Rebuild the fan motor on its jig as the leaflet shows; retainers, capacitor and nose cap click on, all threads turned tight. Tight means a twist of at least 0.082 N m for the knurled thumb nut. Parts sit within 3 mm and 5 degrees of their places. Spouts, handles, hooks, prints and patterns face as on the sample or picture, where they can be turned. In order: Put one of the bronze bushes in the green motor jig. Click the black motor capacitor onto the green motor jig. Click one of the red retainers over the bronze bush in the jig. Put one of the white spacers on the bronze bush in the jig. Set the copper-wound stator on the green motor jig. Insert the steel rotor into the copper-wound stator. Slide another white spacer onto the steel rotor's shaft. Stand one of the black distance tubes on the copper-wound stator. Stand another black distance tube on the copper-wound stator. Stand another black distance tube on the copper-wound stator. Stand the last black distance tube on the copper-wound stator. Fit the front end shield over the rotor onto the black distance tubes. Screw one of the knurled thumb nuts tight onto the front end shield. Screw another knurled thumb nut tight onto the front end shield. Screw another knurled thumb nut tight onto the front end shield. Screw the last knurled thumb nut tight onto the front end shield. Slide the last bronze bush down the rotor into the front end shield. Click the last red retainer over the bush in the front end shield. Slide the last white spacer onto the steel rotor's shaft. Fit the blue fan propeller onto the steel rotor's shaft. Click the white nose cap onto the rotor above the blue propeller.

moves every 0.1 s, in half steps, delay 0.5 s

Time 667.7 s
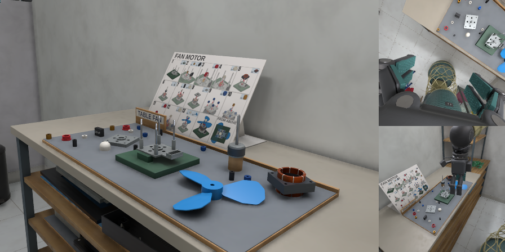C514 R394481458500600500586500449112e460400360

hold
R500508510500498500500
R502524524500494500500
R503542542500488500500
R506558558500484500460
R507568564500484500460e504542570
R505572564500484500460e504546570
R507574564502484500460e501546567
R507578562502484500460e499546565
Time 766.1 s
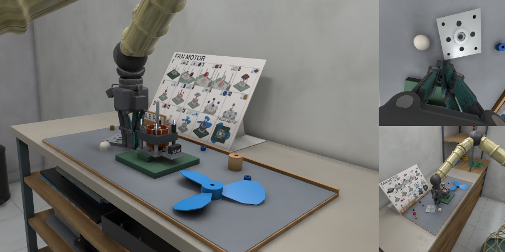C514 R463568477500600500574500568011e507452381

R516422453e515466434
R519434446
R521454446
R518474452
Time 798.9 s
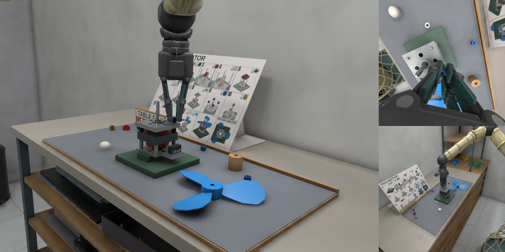C514 R494542456500600500599500512010e517437347

R503500508
R503502520
R498500535e493508532
R494500538e491508532
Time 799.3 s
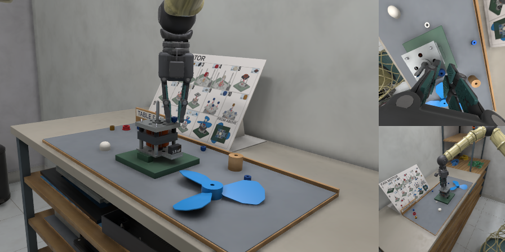C514 R494543456500600500599500512018e517438347

R489500520e491502520
R490500492e499496496
R496498466e507494472
R504498463e511496468
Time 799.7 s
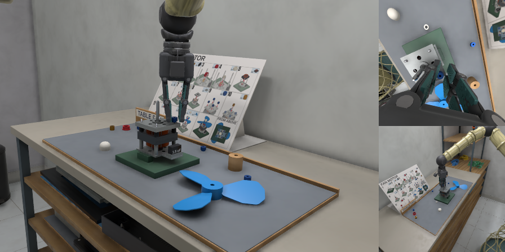C514 R494543458500600499599500512019e517438349

R509498480
R508498509
R502500534
R496500535
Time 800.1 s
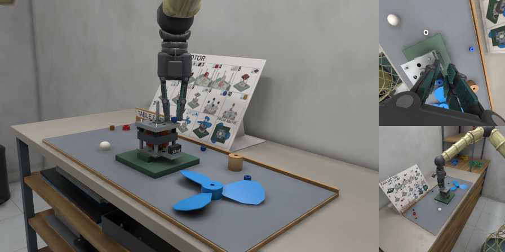C514 R493543459500600500599500512018e516438350

R491500520
R491500493
R496500468e509498472
R504500465
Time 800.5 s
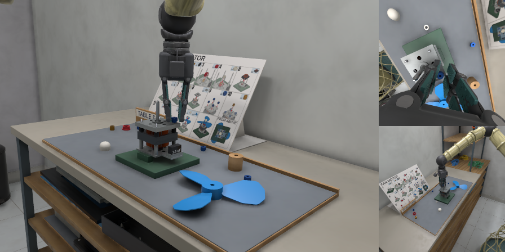C514 R494543458500600500599500512019e517438349

R508500478
R507498507
R502500534
R494500538
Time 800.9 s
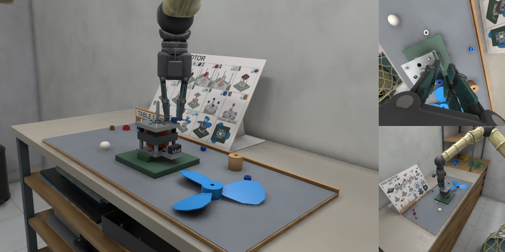C514 R493543461500600500599500512019e515438353

R490500522
R491500493
R498498466e509496472
R504498463e515500467
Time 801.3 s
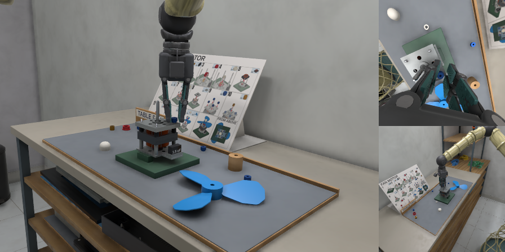C514 R494543458500600500599500512018e517438349

R509498480e511504480
R508500509
R502500534
R496500537
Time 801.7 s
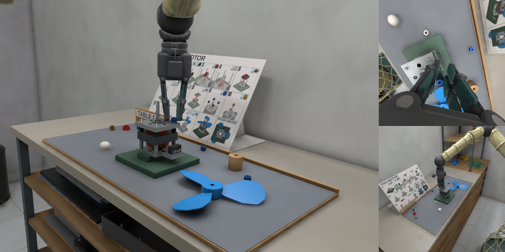C514 R493543461500600500599500512019e515438353

R491500520
R490500492
R496498468
R504498465
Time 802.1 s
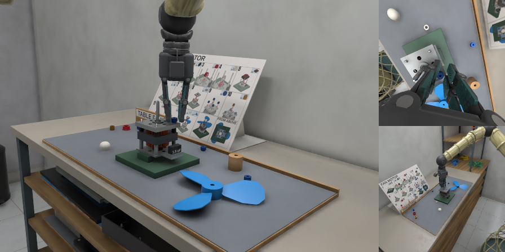C514 R494543458500600500599500512018e517439349

R509498480e511504480
R508498509e505508503
R502500534e495508529
R494500538
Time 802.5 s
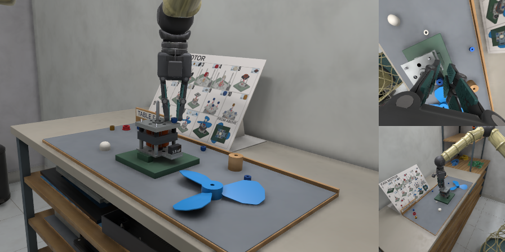C514 R493543460500600500599500512019e515438353

R491500520
R490500492
R496500466
R504500465
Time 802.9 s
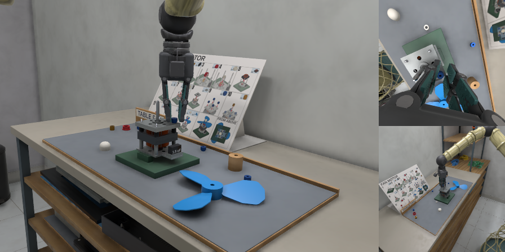C514 R494543459500600500599500512019e517438349

R509498480
R508498509
R502500534e495510527
R496500537e493510532
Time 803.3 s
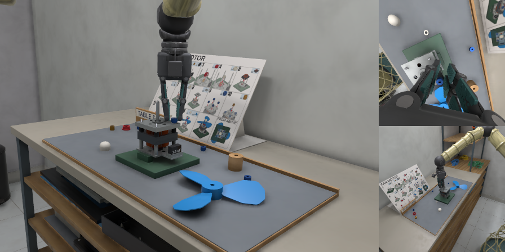C514 R493543460500600500599500512019e515438353

R491500520
R490500492
R496500468
R504500465
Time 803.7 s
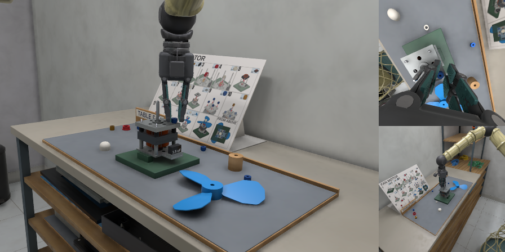C514 R494543458500600500599500512018e516438349

R508500478
R507498507
R502500534
R494500538e492508534
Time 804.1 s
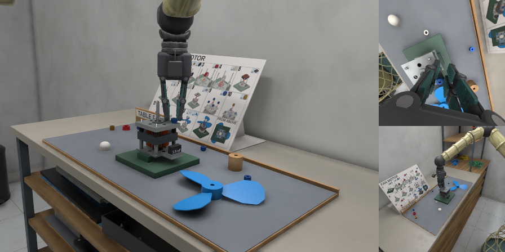C514 R493543461500600500599500512019e515439352

R490500524e495504519
R491500493e499498496
R496498466e507494472
R503498461
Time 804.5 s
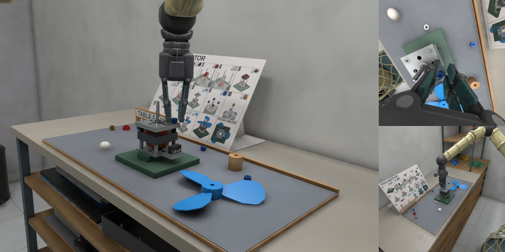C514 R494543458500600500599500512019e517438349

R508500478
R507500507
R502500534
R497500539
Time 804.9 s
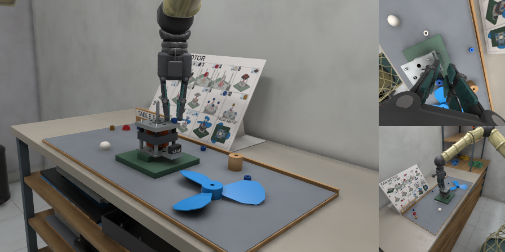C514 R493543461500600500599500512019e515439353

R490500522
R491500495
R496498468e509498472
R501500459
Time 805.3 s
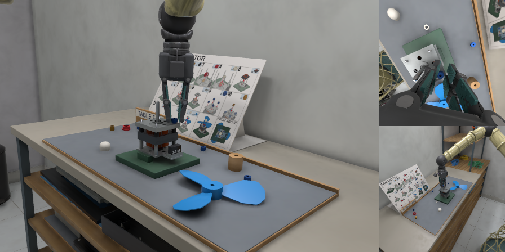C514 R494543458500600500599500512019e517438349

R505500469
R504500487
hold
hold
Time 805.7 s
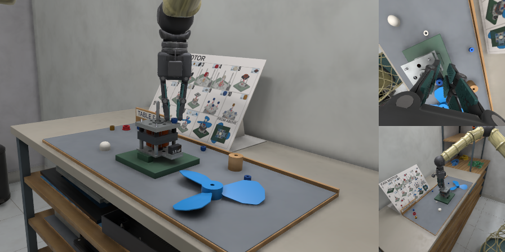C514 R493543461500600500599500512019e515438353

R500498500500500500490
hold
hold
hold
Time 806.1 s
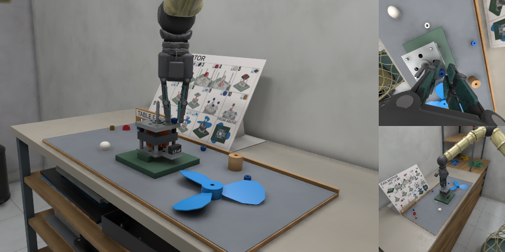C514 R494543456500600500599500512018e517438347

R500498500500522500500
R500498500500560500500e479474508
R498498500500588498500e468464512
R498498502500596498500
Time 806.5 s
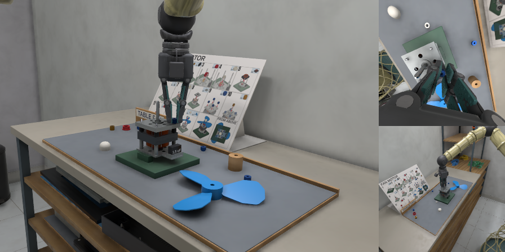C514 R494543456500600500599500512012e517438347

R498498502500576500500
R498498502500538500500
hold
hold
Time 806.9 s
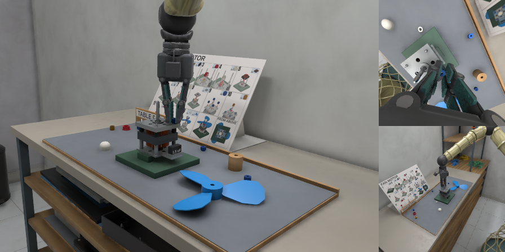C514 R494543456500600500599500483011e515436348

R498498502502528500500e492492503
R498498502502550500500
R498498502500536500500
R498498502500514500500
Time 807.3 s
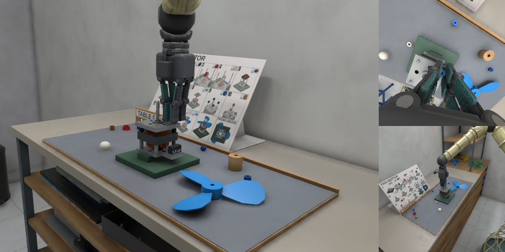C514 R494543455500600499582499443010e508429350

hold
hold
R498498502500526500500
R498498502500550500500e475480510
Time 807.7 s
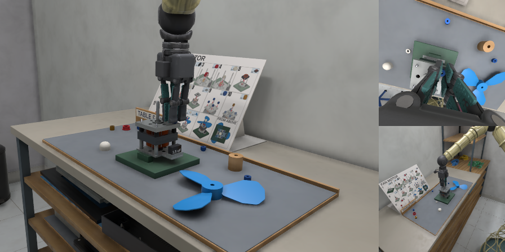C514 R494543455500600500568499426010e506427351

R498498502500538500500
R498498502502514500500
R498498502502504500500
hold
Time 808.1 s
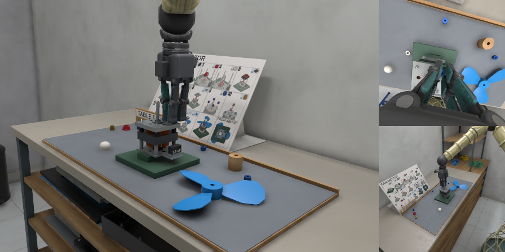C514 R494543455500600499560499420010e504425352

R498498502500506500500
R498498502500528500500
R498498502500548500500
R498498502502538500500
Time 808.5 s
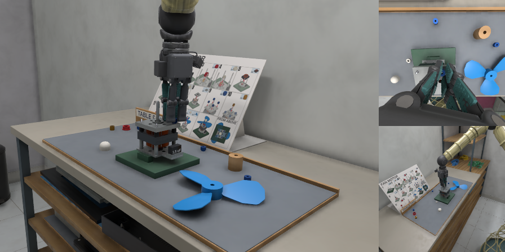C514 R494543455500600500546500411010e502423353

hold
R498498502500504500500
Re502502500
hold
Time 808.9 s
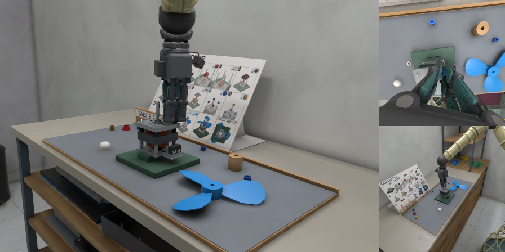C514 R494543455500600499529499404010e499421354

hold
R498498502500502500508
hold
hold
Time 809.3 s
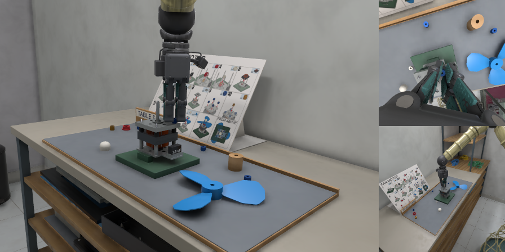C514 R494543455500600499523499403010e497420355

R500500500
hold
hold
R498484500
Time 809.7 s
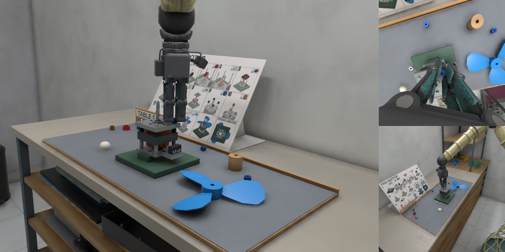C514 R494543456500600499523499403019e498420355

R500470498500498500500
R509468494502492500500
R522476486500484500500
R548486473500466500500e543520454
R570490459500448500500e564536436
